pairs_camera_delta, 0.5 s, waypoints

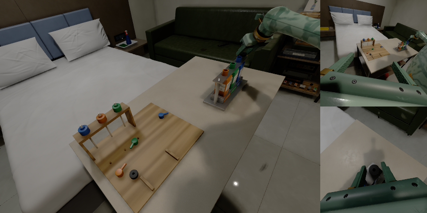R 421 -274 731, -1 22 98, 98 -21 6, 42. L -8 217 -111, -21 -33 92, 97 -21 15, 110. Base. Camera 509, -12 -73 -67

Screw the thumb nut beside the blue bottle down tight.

R: position x=+0 y=+3 z=+1 rotation rx=-33.7 ry=+7.4 rz=-2.3 | L: position x=+0 y=+0 z=+0 | base forward=+0 left=+0 turn_left=+0.0
